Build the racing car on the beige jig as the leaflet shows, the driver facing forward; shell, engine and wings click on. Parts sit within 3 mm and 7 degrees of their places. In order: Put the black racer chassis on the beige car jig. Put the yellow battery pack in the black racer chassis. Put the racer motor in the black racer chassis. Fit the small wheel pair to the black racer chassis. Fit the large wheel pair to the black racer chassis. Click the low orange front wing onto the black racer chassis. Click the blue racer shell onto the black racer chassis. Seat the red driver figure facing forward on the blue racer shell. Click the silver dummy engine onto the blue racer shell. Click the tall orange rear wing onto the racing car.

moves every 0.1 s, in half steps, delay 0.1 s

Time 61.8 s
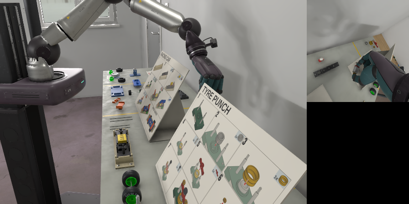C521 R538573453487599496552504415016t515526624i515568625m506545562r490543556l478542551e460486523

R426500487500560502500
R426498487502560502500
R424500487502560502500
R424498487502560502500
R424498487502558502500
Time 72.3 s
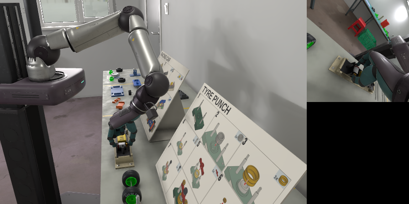C521 R469607443495598519401498486024t514520624i515573625m506545563r490543557l478542551e476512513

Rm500499508r500498507l501498506
Rt501500500m500499507r500500504
R498490500m500500505r500501503l500500503
R498472500r500500502l500500502
R498456498l500500502
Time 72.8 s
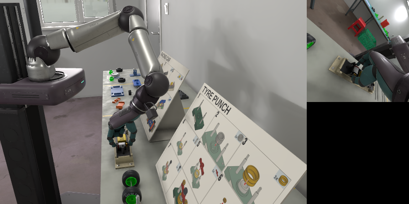C521 R469606443495598519401498486023t515520624i515574626m506543573r490542563l478540558e476512514

R498450498m500500501
R498458498r500499501
R498474500r500499501
hold
Rr500500501l500499501
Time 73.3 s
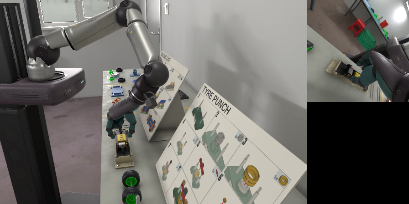C521 R469599443495598519401498486023t515520624i515574626m506543574r490540565l479540559e474507515

Rr500500501
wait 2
Rt500496501i500505501m500500504
Rt500487502i502515502m499504522
Rt500476500i505525500m498527543
Rt500473498i507525498m499552545
Rt500480497i507517497m500553528
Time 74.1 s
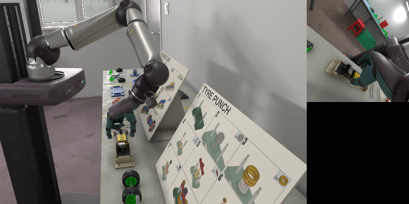C521 R469598443495598519401498486056t515503626i518594627m504555608r490540566l478539560e474507515

Rm502539508
Rm502519500
hold
hold
hold
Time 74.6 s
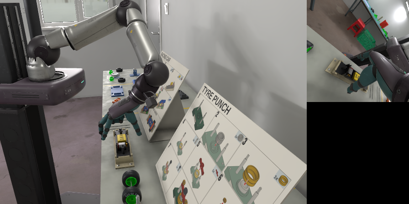C521 R469598443495598519401498486096t515488623i524605624m507606625r490540566l478539560e474507515

Re494480483
Re487456466
Re479436449
Re475434442
Re473438440
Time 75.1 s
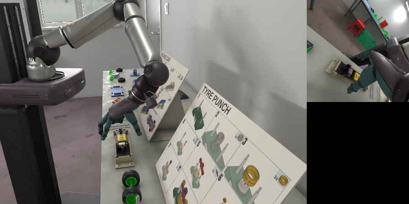C521 R469599443495598519401498486096t515488623i524605624m507607625r490540566l478539560e472499508

R500490500t500506501i500495501m500495500e473446450
R500472502500498500500e474454473
R500456518500490500500t500505501i500495501m500495500
R500446547500474500500t500504501i500499500m500499500
R500448580500456500500t500501500i500499500m500498500
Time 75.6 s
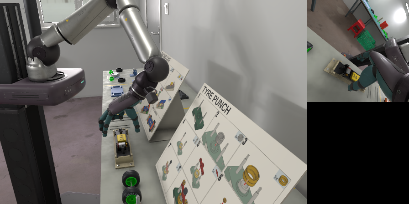C521 R469593446494598519402498481091t515494624i524600626m507601625r490540566l478539560e466488505

R502460608500440500500m500498500
R502472624500430500500t500499500
R501482633500424498500
R500484635500424498500
R500484635500424498500
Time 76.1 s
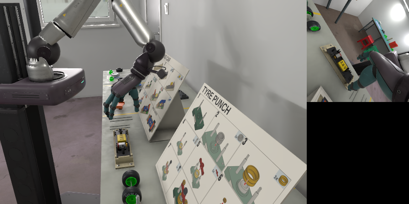C521 R470587470487598514421498438090t515494625i524599626m507600625r490540566l478539560e450476526

R500484635500424500500
R500486635500424500500
R500486635500424500500
R500486635500424498500
R500484635502424498500
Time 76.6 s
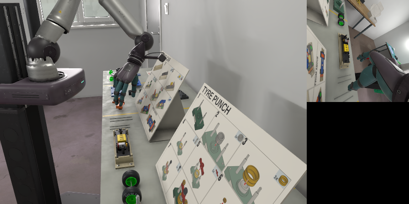C521 R470584497482598505464498407090t515494625i524599626m507600625r490540566l478539560e429468539

R500484635502424498500
R498484635502424498500
R498484635502424498500
R498484635502424498500
R498484635502424500500
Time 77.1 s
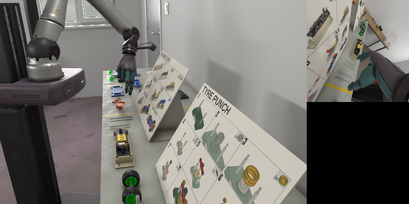C521 R470581525483599496518499402090t515494625i524599626m507600625r490540566l478539560e413464542

R499484633502424500500
R500484635502424500500
R500486635502424498500
R497484633502424498500
R497484633502424500500
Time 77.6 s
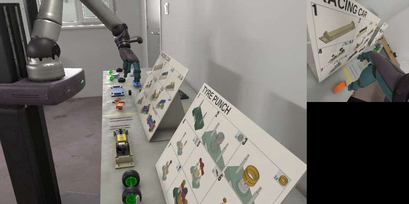C521 R470578552488599488566499425090t515494625i524599626m507600625r490540566l478539560e405463544

R497484633504424499500
R497484633504424499500
R497484633504424499500
R497486633502424500500
R499486633502424500500
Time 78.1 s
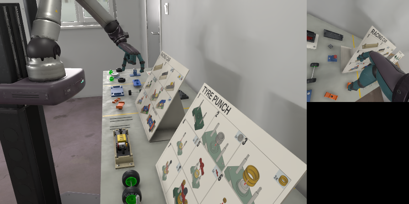C521 R470575580495599485595500469090t515494625i524599626m507600625r490540566l478539560e402463545

R500498625502428500500
R499520611504436499500
R499548584502450500500
R499574551502468500500
R499588525
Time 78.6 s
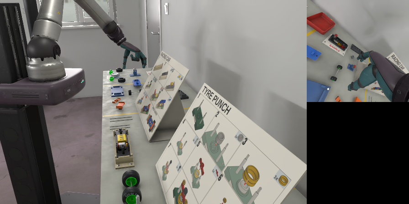C521 R470580601501599485599500511090t515494625i524599626m507600625r490540566l478539560e403468551

R499596506502494500500
R500596500
R500592498
R500578498
R498558498
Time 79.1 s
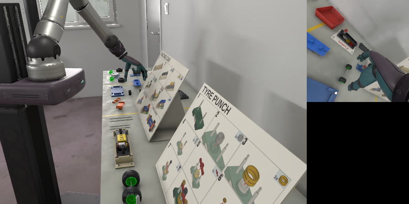C521 R470599602502599485599500514090t515494625i524599626m507600625r490540566l478539560e403478563

R499536496
R499518496
R500510498
hold
hold
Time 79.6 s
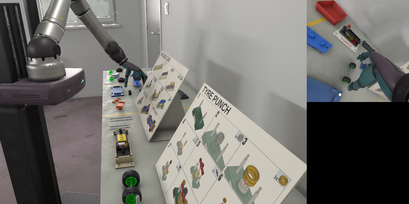C521 R470604602502599486599500513090t515494625i524599626m507600625r490540566l478539560e403482567

hold
R497510496
R497522496
R497534496
R500540498t500504500i500496500m500495500
R500540498
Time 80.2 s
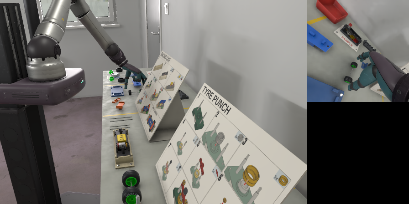C521 R470608602502599486599500513090t515495625i524599626m507599625r490540566l478539560e402486569

R500534498t500504500i500496500m500495500
R500522498t500503500i500496500m500495500
Rt500504500i500496500m500495500
Ri500496500m500495500
Rt500503500i500496500m500495500
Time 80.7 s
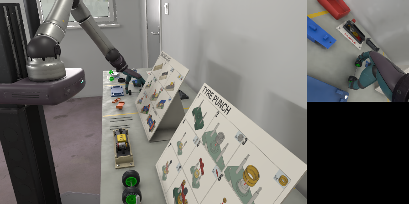C521 R470614602502599486599500513076t515501625i524592626m506591625r490540566l478539560e402489572

Rt500498500i500496500m499500500
Rt500502500i500499500m500499500
Rt500509501i500498500m500497500r500500498l501501498
Rt500516500i500496500m500494499r500500497
Rt501516500i499494500m500493499l501500497
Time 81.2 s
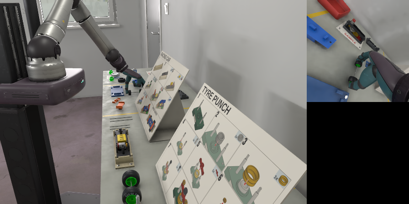C521 R470614602502599486599500513074t515501625i524590625m506590625r490540565l479539559e402489572

Rt501515500i499493500m500492499r500500497l501500497
R500492498m500491499r500500497
R500478498r500500497l500500498
R500456498r500500497l500500498
R500432498
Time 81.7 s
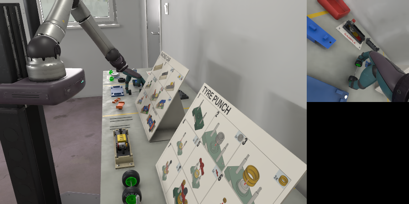C521 R470612602502599486599500513073t515502624i523590625m506590625r490540561l479539555e402487571

R500414498r500501497l500501498
R500400498500498500500
R500398498
R498402498500496502500r499501498l500501498e511436434
R498418498500496502500e511450445
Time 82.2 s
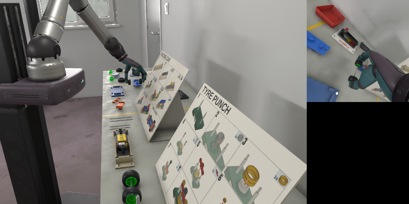C521 R470594602502599486599500514073t515502624i523590625m506590625r491541558l479540553e403474559

R500436498500496500500e509462455
R500458498m500492500r500502499l500501499e504478472
hold
hold
hold
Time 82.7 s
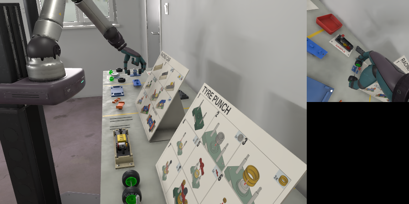C521 R470584602502599486599500516073t515502624i523590625m506590625r490543556l478542551e404469553

R498498498
hold
B499500500
B491497500
Rt499515500i500493500 B478492500
B463487500
B453483500
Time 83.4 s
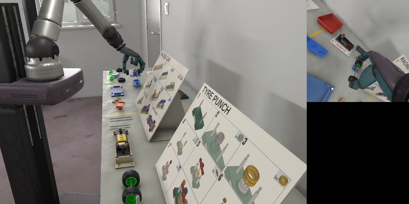C521 R465584601502599486599500516073t515502624i524590625m506590625r490543556l478542551e395468551

B449482500
B453484500
B462487500
B477492500
hold
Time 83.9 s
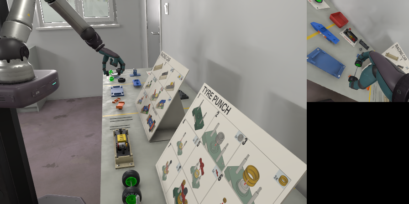C521 R439584597503599486599500516073t514502624i524590625m506590625r490543556l478542551e372469547

Rt501515500
hold
hold
R495496497
hold
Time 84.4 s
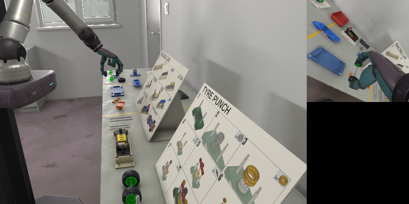C521 R439584597502599486599500516073t515502624i524590625m506590625r490543556l478542551e373469547

hold
hold
R502500481
R506500460
R513500428t502515500m499491499
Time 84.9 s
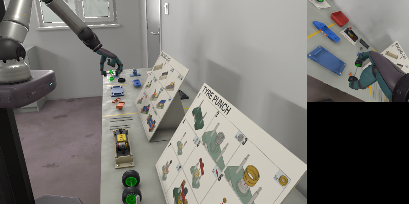C521 R439584594502599486599500516073t515502624i524590625m506590625r490543556l478542551e372468547

R518500402
R524502381
R525504368
R526504362
R526504360
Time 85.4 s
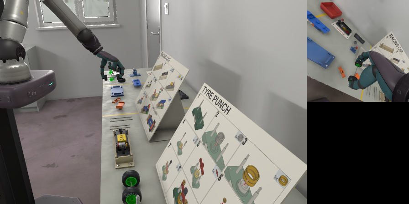C521 R444585572502599486599500516073t516502624i524590625m506590625r490543556l478542551e372463540

R525504358
R525504358
R525506358t499515500m500492499
R525506358
R523504358
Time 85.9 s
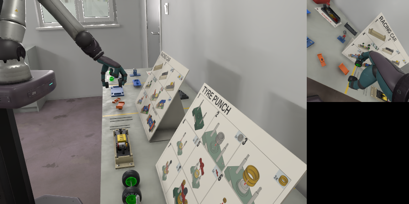C521 R450586543502599486599500516073t515502624i524590625m506590625r490543556l478542551e368465543

R526500360e510568586
R526498360e545562566
R528500359e577556545
R528502359e603546523
R527504357e621540503
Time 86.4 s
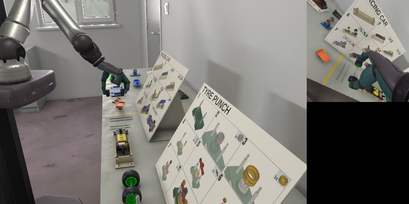C521 R456587515502599486599500516073t515502624i524590625m506590625r490543556l478542551e377477556

R527504357e631534483
R527504357e635532463
R526504360e634530447
R526506360e633532435
R521518369e628540430
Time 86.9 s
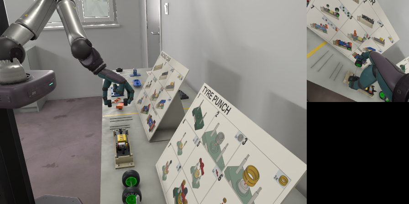C521 R462588486502599486599500516073t515502624i524590625m506590625r490543556l478542551e405483549

R518536384e622550429
R513558416e605564443
R507572445e585570459
R502572473e563566477
R499558488e541554491
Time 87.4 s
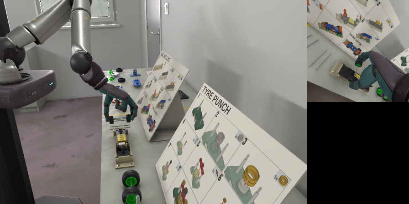C521 R465599470502599486599500516073t515502624i524590625m506590625r490543556l478542551e425495538

R499536494
R497518496
R498506498
hold
hold
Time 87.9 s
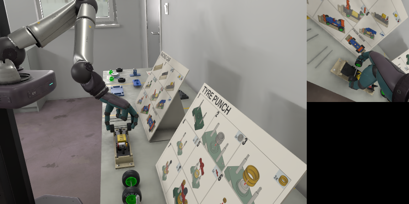C521 R465604469502599486599500516073t515502624i524590625m506590625r490543556l478542551e428500538

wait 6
R498500500
R496502501500498500500
R496506503
R496508501
R498508500
R498510498
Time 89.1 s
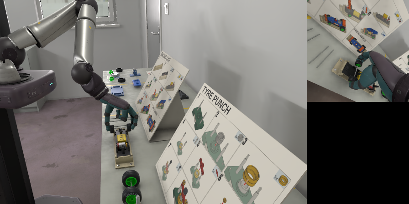C521 R465605470502599486599500517073t515502624i524590625m506590625r490543556l478542551e429501538

R498510498
R498512498
R498512498
R498512498
R498512498
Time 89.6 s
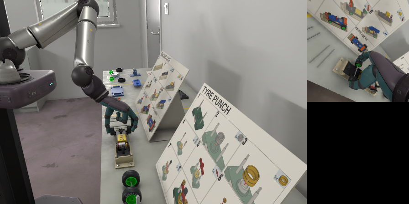C521 R465607470502599486599500517073t515502624i524590625m506590625r490543556l478542551e430503538

R500512498
R500512498
R498512498
R498510498
hold
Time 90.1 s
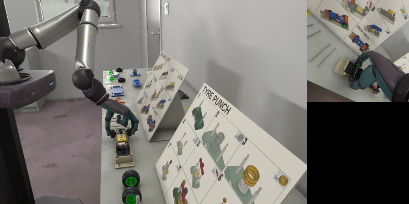C521 R465610470502599486599500517073t515502624i524590625m506590625r490543556l478542551e431505538

hold
hold
Rt499512501i500495501m500494500
Rt500505500i500498500m500498500
Rt500499500i500501500m500501500
Rt501497500i500503500m500503500
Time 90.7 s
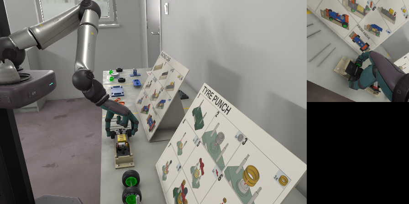C521 R465610470502599486599500517075t515501624i524590625m506590625r490543556l478542551e431505538

Rt500495500i500505500m500505500
Rt500494500i500507500m500507500r500499502l500499501
Rt500497500i500505500m500505500r500498506l501498505
Rr500498504l500498504
Rt500502500r500499507l501498506
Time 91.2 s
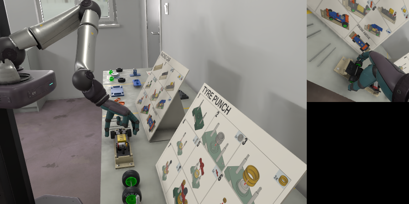C521 R465610470502599486599500517088t515495624i524598625m506597625r490541560l478540554e431505538

Rr500499505
R498496498t500501500r500499505l501500504
Rr500500502l500500502
Rr500500501
hold
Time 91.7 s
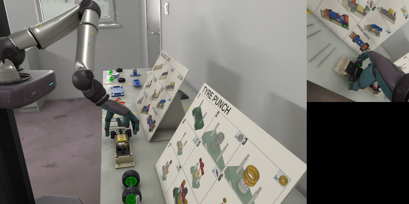C521 R465610470502599486599500517086t515496624i524598625m506597625r490540566l478539559e431505538

hold
R500480498
R500458498e482470502
R500426492502504500500e467440499
R500408480504510499500e461426492
R503412456510524500500e472428473
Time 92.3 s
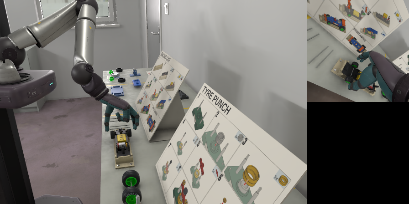C521 R466601469502599487599500515086t515496624i524598625m506597625r490540566l478539559e427497537

R506430433515538501500t500494500i500504500m500505500e489446457
R509458414518550500500t500491499i500508499m500509500e511470445
R511478406518556498500e524488440
R510492402520558498500e531498436
R510496402520558496500e533504436
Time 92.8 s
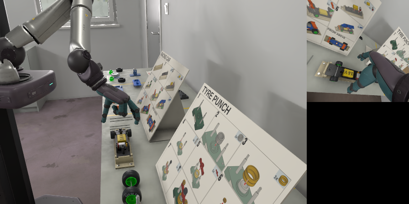C521 R468592454500600498599500483096t515488623i524606624m506606625r490540566l478539559e428490527

R510498402519558494500e531508436
R508498402519558492500e530508437
R508500402516560490500
R508500402516560488500
R508500404516558487500
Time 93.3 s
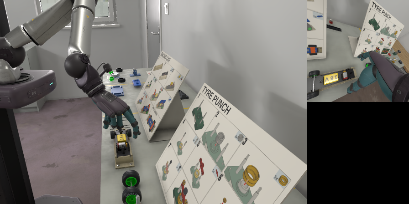C521 R470592434507599511583500444096t515488623i524606624m506606625r490540566l478539559e434492514

R506500405515558485500e519512443
R506498405513558485500e517516447
R506500405511560483500e516516452
R507498407511558483500e514514452
R505500407508558482500
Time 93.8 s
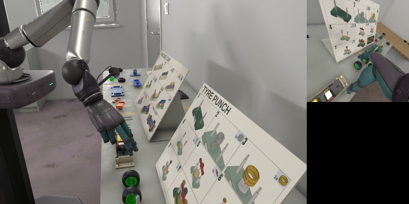C521 R473592415523596514553500416096t515488623i524606624m506606625r490540566l478539559e438494502

R505502407508558482500
R506506411506558480500
R506524421505550483500e518534459
R504542440501540485500e524550470
R502548463500526492500e525552481
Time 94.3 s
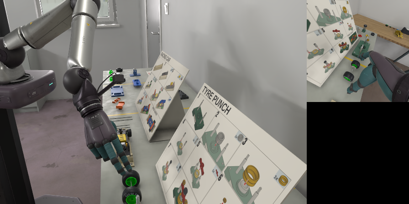C521 R475595398538592507519500402096t515488623i524606624m506606625r490540566l478539559e441499493

R500538482e519542492
R498522492
R498514498
hold
hold
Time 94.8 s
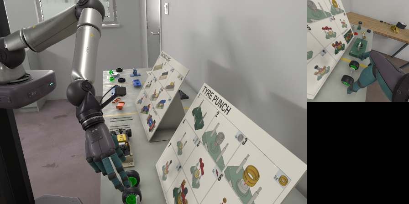C521 R476600395540591505513500401096t515488623i524606624m506606625r490540566l478539559e443504492

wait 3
R500500498
R509504496500502500500
R519512494
R523524495
R520536496500502500500t500509501i500495501m500495500
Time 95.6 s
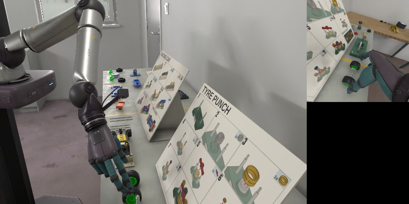C521 R478602395540591505512500401096t515488623i524606624m506606625r490540566l478539559e444505491

R510540498
R504538499t500508501i500493501m500495500
R500524500t500501500m500499500
Rt500508501m500497500
Rt500514502i499493502m500495501r500500497l501501498
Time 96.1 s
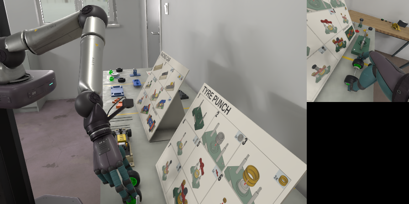C521 R480609394540591504512499401094t516493624i524602625m506602625r490540566l478539559e446511490

R498502500t500519502i499491502m500492501
Rr500500497l501501497
Ri499490502r500500497
Rr500500497l500500498
Rt499517502r500500497l500500498
R498492498e499496504
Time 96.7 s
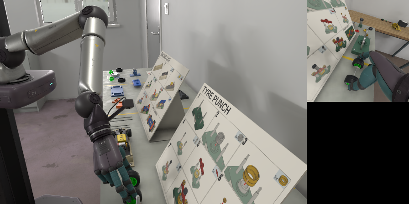C521 R480609394540591504512499401092t516495624i524602625m506602625r490540561l479540555e446511490

R498474498r500501497l500501498e494482499
R498452500e484456503
R498428500e475434497
R498418502500498498500t501517502r499501498l500501498e467422499
R497412505500494500500e463422500
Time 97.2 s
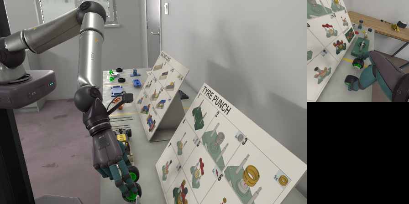C521 R480601394540591504512499401092t514495624i524602625m506602625r490541558l479541553e443502490

R495418515500482500500
R492430528500468500500t502517502r500501499l500500499
R488450541500456500500
R488470548500448500500
R488486550502444500500
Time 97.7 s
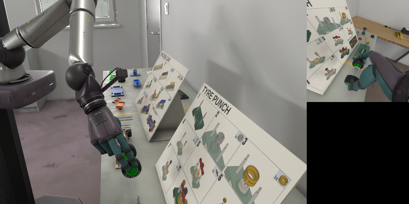C521 R479587399539591511529499404092t515495624i524602625m506602625r490542556l478542551e437491491

R488496550502442500500e496494482
R486498550502442498500e498498480
R486498550500442498500
R488498552500442498500
R488498552500442500500
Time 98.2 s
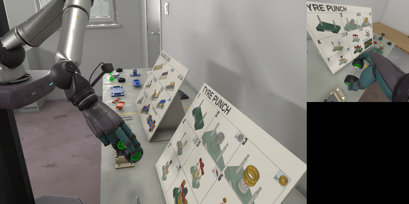C521 R476586410531591526565499424092t516495624i524602625m506602625r490542556l478542551e436490488

R488498552500442500500
R488498552502442500500
R489498553502444500500
R489498553502444500500e503506483
R491498553500442500500
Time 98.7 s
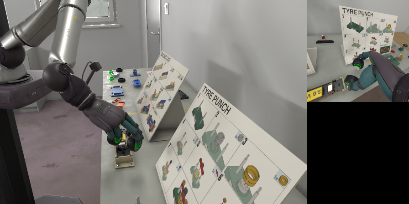C521 R474586421519591536589499455092t516495624i524602625m506602625r490542556l478542551e435489483

R489500553500442500500i498489502m501493500r500501500
R489500553502442500500
R489498553502442500500
R491508553502444500500
R492524551500448500500
